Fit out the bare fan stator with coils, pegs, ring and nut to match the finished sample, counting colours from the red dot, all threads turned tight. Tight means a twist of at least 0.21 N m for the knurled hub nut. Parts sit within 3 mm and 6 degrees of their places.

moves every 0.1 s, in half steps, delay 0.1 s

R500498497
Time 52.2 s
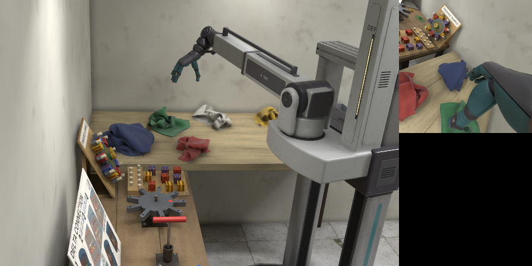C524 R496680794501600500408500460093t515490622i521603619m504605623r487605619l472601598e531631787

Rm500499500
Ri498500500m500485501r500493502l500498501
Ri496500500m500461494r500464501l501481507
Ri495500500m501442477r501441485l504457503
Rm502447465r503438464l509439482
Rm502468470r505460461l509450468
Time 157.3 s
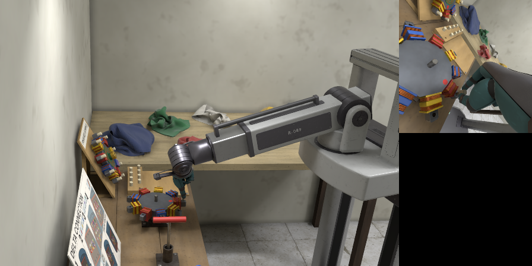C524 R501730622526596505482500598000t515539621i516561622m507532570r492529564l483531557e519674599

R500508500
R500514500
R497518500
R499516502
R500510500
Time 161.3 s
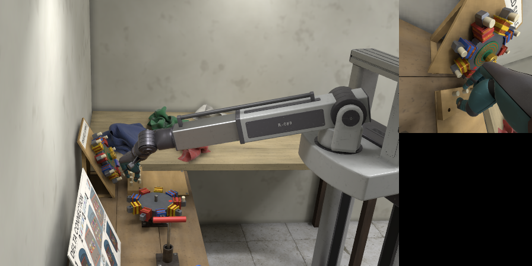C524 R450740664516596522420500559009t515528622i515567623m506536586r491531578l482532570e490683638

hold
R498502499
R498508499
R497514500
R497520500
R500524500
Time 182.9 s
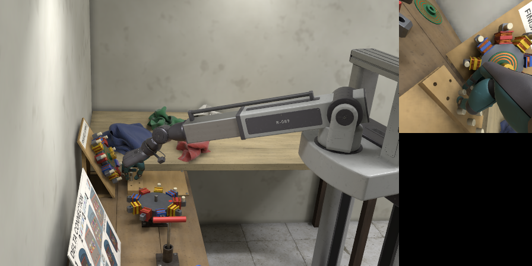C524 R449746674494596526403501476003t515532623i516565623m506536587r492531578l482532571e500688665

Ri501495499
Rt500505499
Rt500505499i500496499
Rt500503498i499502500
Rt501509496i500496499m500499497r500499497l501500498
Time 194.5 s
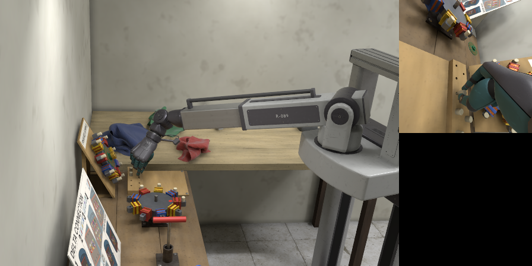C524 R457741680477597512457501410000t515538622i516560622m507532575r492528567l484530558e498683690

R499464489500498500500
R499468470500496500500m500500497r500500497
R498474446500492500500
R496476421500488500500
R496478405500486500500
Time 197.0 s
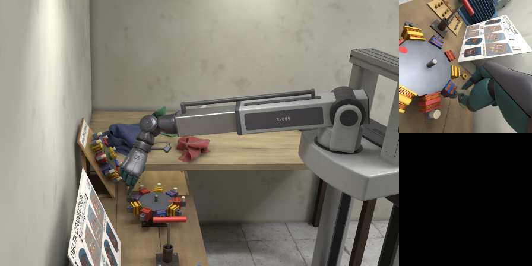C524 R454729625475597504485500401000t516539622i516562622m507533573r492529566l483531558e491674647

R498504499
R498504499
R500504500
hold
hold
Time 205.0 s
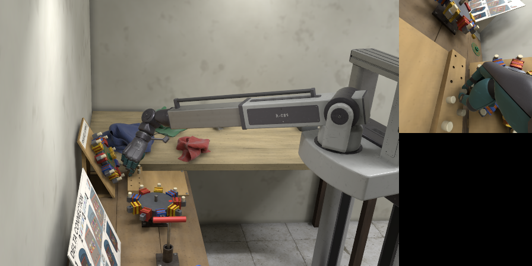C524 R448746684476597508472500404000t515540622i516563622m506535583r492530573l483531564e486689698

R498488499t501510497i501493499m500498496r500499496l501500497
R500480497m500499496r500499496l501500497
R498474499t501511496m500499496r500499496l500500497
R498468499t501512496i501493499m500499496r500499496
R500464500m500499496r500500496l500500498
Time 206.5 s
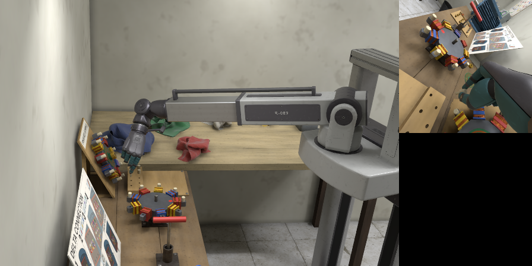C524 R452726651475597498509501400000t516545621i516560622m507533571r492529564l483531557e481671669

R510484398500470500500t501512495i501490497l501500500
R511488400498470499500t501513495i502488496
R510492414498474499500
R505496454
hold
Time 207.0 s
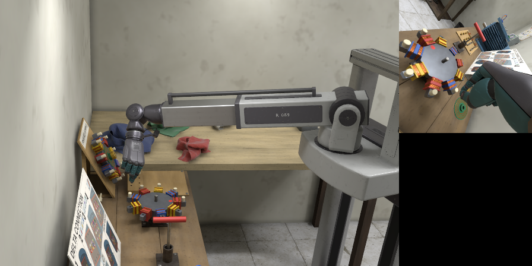C524 R455722626476597492533501406000t515547621i517556621m506533571r492529564l483531556e478668651

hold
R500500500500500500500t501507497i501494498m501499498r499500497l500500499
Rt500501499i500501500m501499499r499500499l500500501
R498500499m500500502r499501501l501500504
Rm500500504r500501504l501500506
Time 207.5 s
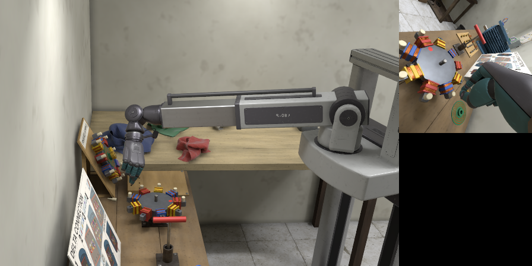C524 R455722626476597492533501406000t516546621i516558621m507533571r492529563l483531556e478668651

Rt500496501i499510501m499503516r499503514l499502514
Rt499498501i499506501r499502512
Ri499506501
Ri499503501m500502506
Ri499501500
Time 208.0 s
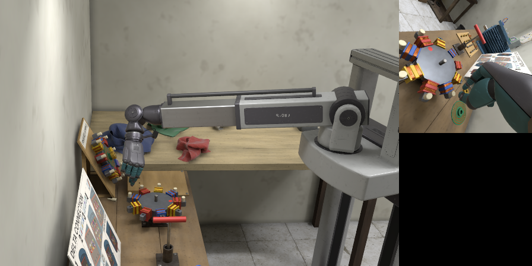C524 R455722626476597492533501406000t516542622i515567623m506535584r491531578l481532570e478668651

Ri500499500l501500501
Ri500497500
Ri500499500
Ri500498500
Ri500497500
Rt499499500i501495499
Ri501495499
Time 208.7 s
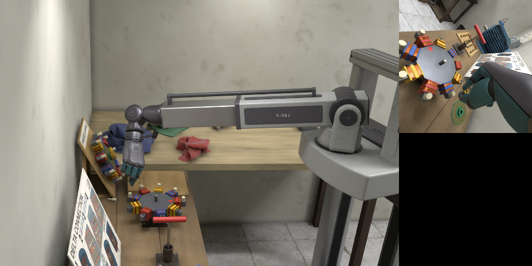C524 R455722626476597492533501406000t516542622i516563622m506536585r491531578l482532570e478668651

hold
Rt499499500i500503501
Ri499504501
hold
Ri500498500
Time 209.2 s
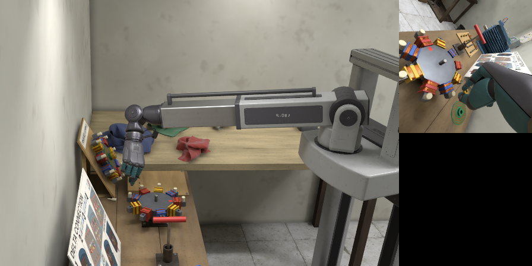C524 R455722626476597492533501406000t516540622i516563622m506536586r491531578l482532570e478668651

Ri501496499
Ri501495499
hold
Ri499504501
hold
Ri500503501
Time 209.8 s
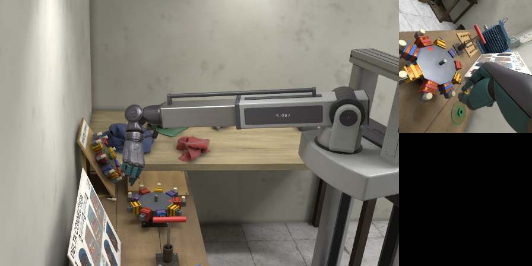C524 R455722626476597492533501406000t516540622i516562622m506536586r491531578l482532570e478668651

Ri501497500
hold
Ri500495499
Rt499496500i500499500
R498494499501504498500t499493500i499504501
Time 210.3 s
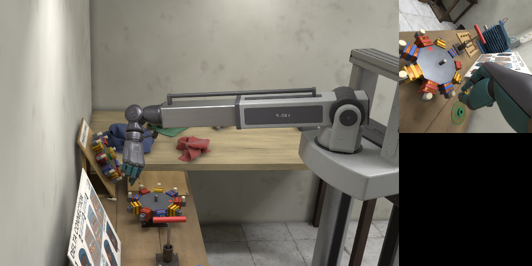C524 R455722626476597492533501406000t516540622i517558621m506536587r491531578l482532570e478668651

R498488499501510496500t499490500i499508501
R498484499502518491500t499491500i498508501
R498484499502526488500i499505501
R497484497503532487500
R497482497502534486500
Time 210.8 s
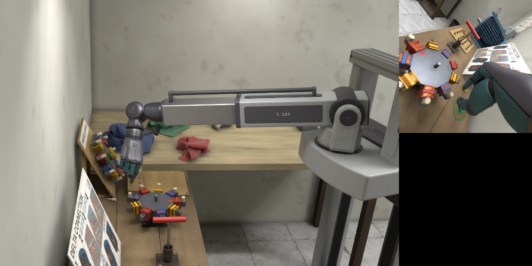C524 R455719626483598498515501401007t515529622i515566623m506536587r491531578l482532570e479664650

R497480497502534486500
R498482499499536486500
R498482499499536486500
R497482500499536486500
R496480499498536487500
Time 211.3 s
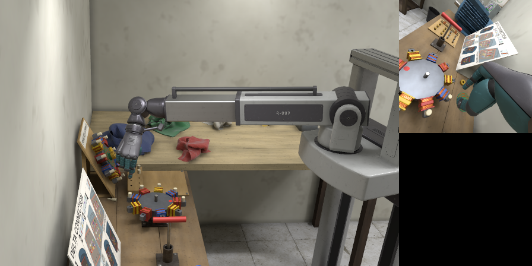C524 R455714626496600501483501401008t515529622i515567623m506536587r491531578l482532570e482660649

R497476500498536490500
R497472500498536493500
R500468500498538496500
R500468500498538499500
R499468502498538499500
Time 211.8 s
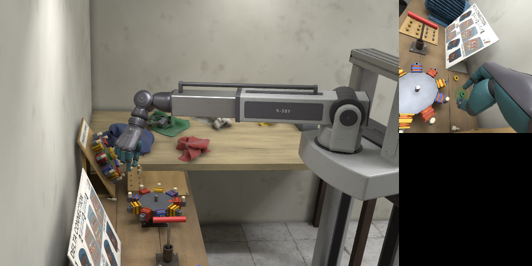C524 R455706626502600500451501413008t515529622i515567623m506536587r491531578l482532570e488654649

R496468502498538499500
R496468502498540499500
R496468502498538499500
R495468506498538499500
R490476512498538499500
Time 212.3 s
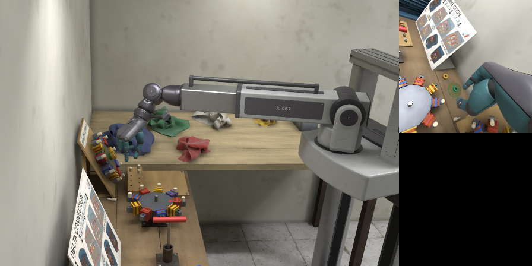C524 R454698627503600497424501435008t515529622i515567623m506536587r491531578l482532570e495646646

R486486517498538499500
R483502517498538499500
R484516516498538499500
R486526514498538499500
R488530514497538500500
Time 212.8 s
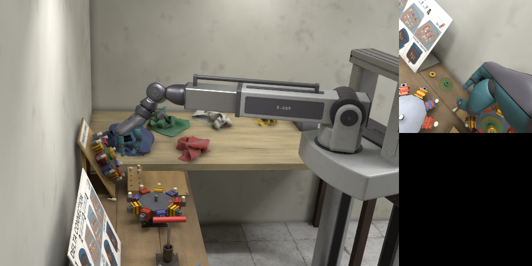C524 R450699631503600494406501465008t515529622i515567623m506536587r491531578l482532570e497647644

R490530512497540500500
R489530509498540499500
R491530508500538500500
R492530509499538502500
R492530509499538502500
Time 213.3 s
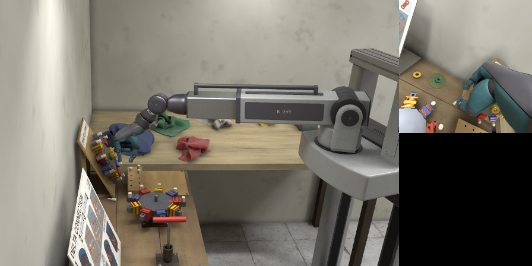C524 R448707634501600491400501501008t515529622i515567623m506536587r491531578l482532570e500654640

R491532508497538500500
R491532508497538500500
R492530509499540502500
R494532508499540502500
R494532508497538500500
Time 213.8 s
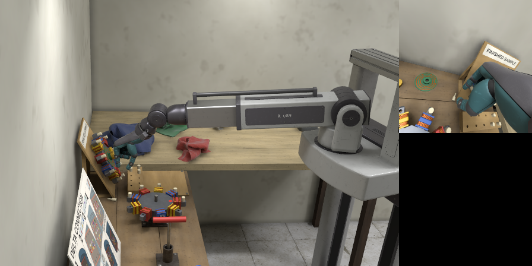C524 R446715637496599490406500535008t515529622i515567623m506536587r491531578l482532570e499662634

R494532508497538500500
R494532508499540502500
R492532506499540502500
R492530506499538502500
R494532508499538502500
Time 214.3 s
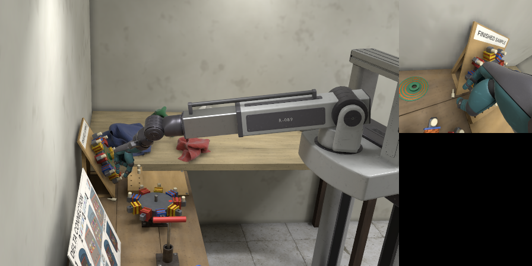C524 R444723639491599490424500565008t515529622i515567623m506536587r491531578l482532570e496669628

R495532506499540502500
R493532505499540502500
R493532505499538502500
R494532508499538502500
R493532505499538502500
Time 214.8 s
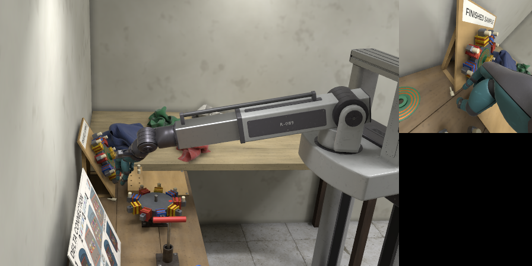C524 R442732641486599492452500588008t515529622i515567623m506536587r491531578l482532570e490676623

R493532505499538502500
R493530505499538502500
R496522505502526501500
hold
R500500500500502500500
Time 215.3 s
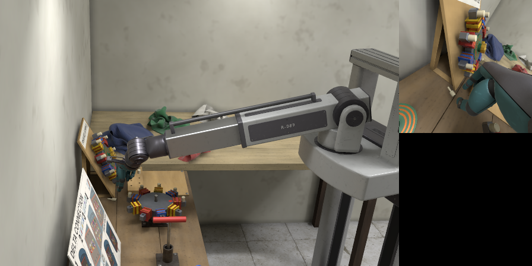C524 R441738642483598497475499597008t515529622i515567623m506536587r491531578l482532570e484682619

hold
R498500499500502500500
R496512502500512500500
R495524503500528500500
R493530505499536502500
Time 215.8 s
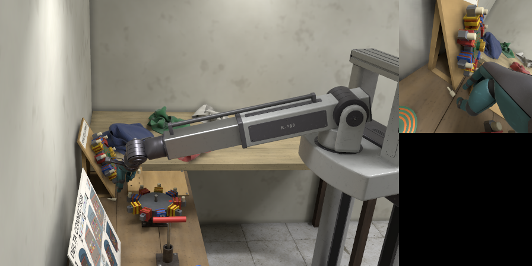C524 R441740643482598498485500599008t515529622i515567623m506536587r491531578l482532570e481684618

R493532505500538503500
R496530505500536503500
R497528503502532501500
R497520503500524500500
R496514502500518500500
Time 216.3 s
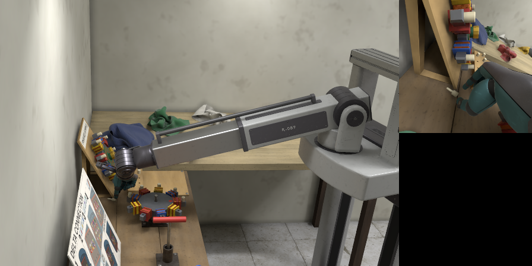C524 R440747644480598504515499599008t515529622i515567623m506536587r491531578l482532570e473691615

R499508502
hold
R500500500500500500500
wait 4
R499500502
hold
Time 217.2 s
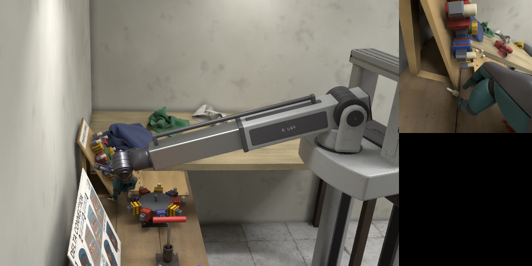C524 R440748644480598505519499598008t515529622i515567623m506536587r491531578l482532570e471692615

hold
hold
R497506500
R496514502
R493520502
R490522502
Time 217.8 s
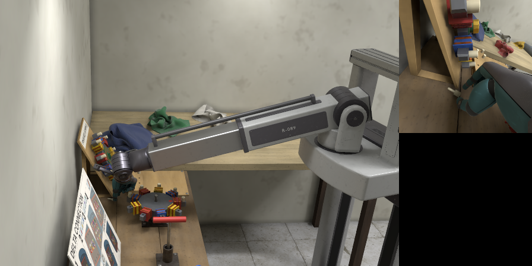C524 R439750644480598505519499598008t515529622i515567623m506536587r491531578l482532570e470694616

R492518501
R494512500
R497506500
Rt501499500
hold
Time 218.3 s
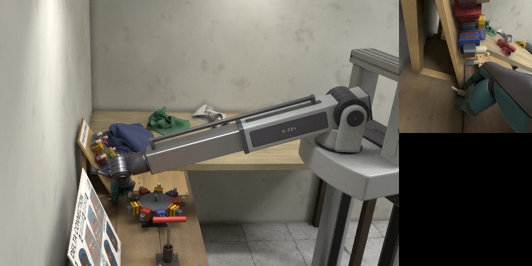C524 R438753645480598504519500598008t514528622i515567623m506536587r491531578l482532570e469696616

hold
Rt501501501i500498500
Rt501504500i501495499
Ri501495499
Rt501505500
Ri500501500
Rt500505500i499503501
Rt500505500
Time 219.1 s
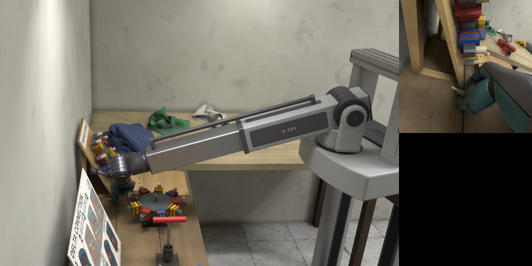C524 R438753645480598504519500598003t515532622i516562622m506536587r491531578l482532570e469696616

Rt500505500
Rt500505500i500498500
Rt500506499i501496499
Ri501495499
Rt499505500i500497500
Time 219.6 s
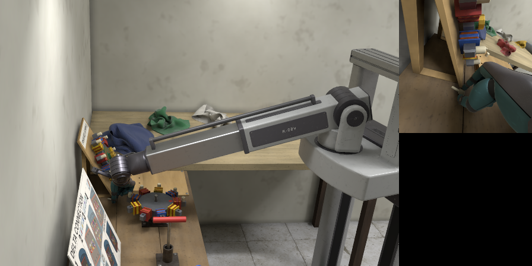C524 R438753645480598504519500598000t516537622i516563622m506536587r491531578l482532570e469696616

Rt499501500i499505501
Rt500505498i500501500m500499498r500499497l501500499
Rt500505497i500499500m500498496r500499496l501499496
Rt500508497i501494499m500498496l502499496
Rm500498496r500499496l502499496
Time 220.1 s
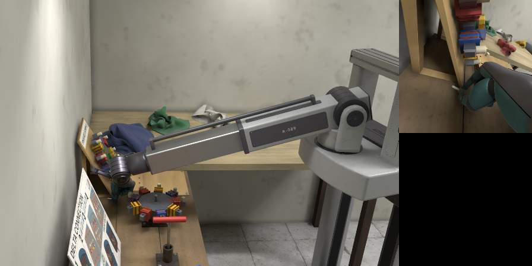C524 R438753645480598504519499598000t516540621i515565623m506535585r491531576l482532568e469696616

Rt500505499m500498496r500499496l501499496
Rm501498496r500499496
Rm501499496r500499496l501500498
Rm501499496r500499496l501501498
R500500500
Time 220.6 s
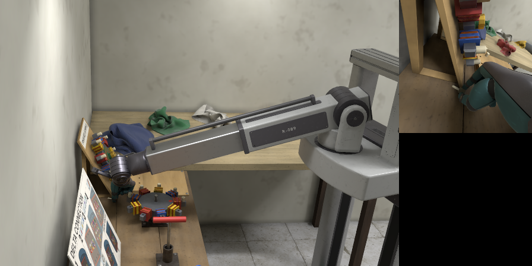C524 R438753645480598505519499598000t516540621i516564622m507534580r491529571l483531562e469696616

R500496500m500499496r500500497
R497490500
R497484500
R500482500m500499498r500500497
R503482500
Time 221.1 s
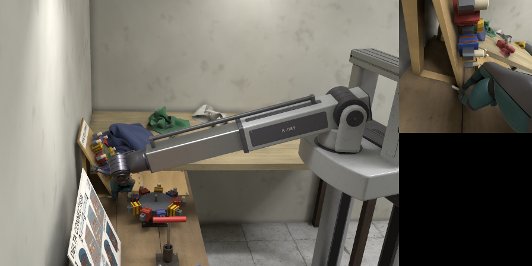C524 R438750645480598505519499598000t516540621i516564622m507533577r492529569l483531561e469694616

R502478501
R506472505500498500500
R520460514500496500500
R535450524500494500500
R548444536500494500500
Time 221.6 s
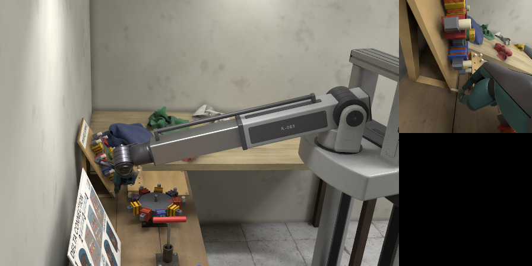C524 R442741648480598504517499599000t515540621i516563622m507533577r492529569l483531561e474686619

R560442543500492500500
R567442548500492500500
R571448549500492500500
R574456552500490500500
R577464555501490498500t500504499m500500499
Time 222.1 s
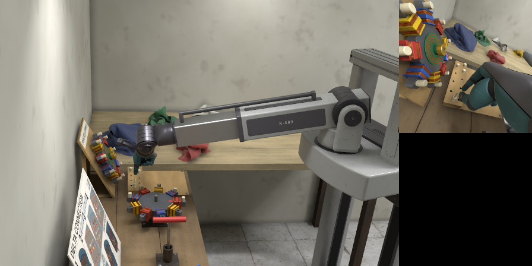C524 R460727660479598502509500600000t516543621i516559622m507533576r492529569l483531561e495673630

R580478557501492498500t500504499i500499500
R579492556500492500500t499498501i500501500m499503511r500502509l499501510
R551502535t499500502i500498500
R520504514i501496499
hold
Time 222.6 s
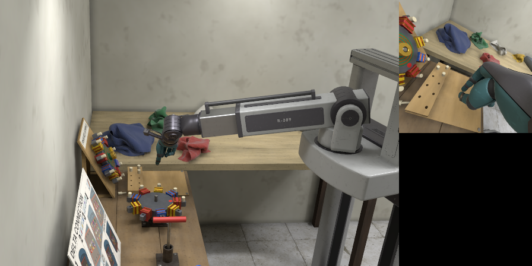C524 R475724670479598500503500600000t516541623i517558621m506536584r492531578l482532569e512670640

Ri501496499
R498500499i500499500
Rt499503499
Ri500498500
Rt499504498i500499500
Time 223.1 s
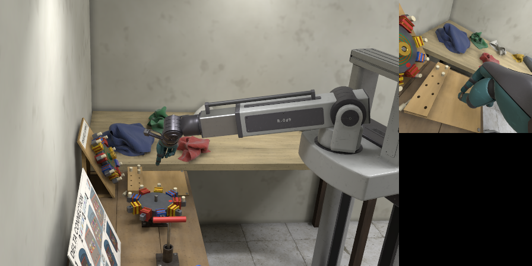C524 R475724670479598501503500600000t516541623i517555621m506536586r492531578l482532570e512670639

Rt499508497i500496499m501499498r500499497l501500498
R494504498t499507497
R479514490501498498500t499501498i500501500
R459524481505496497500t499492500i499508502m500499501r499500500l500500501
R438538471508496496500t499487499i498512502m500500501r499501502l500501502
R424548462510496495500t499488500m500500502
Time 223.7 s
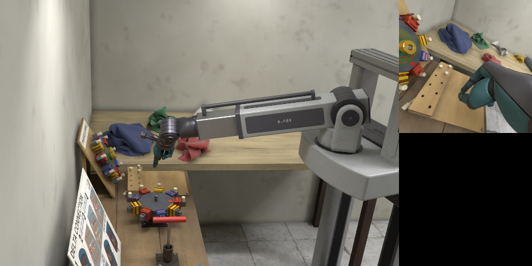C524 R470728668481598503501498600000t516539622i517558621m506536585r491531576l482532568e504675636

R416556457510494495500i499506501l500501502
R413556458510494495500
R422554463508494496500
R435548469508496496500
R454538477507496498500
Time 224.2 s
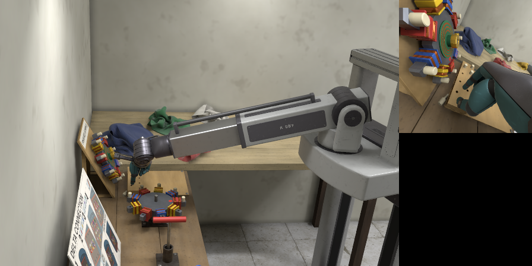C524 R449742658485598510497489599007t515529622i515566623m506536586r491532578l482533570e483690625

R472530484504496498500
R487516494
R494504498
hold
hold
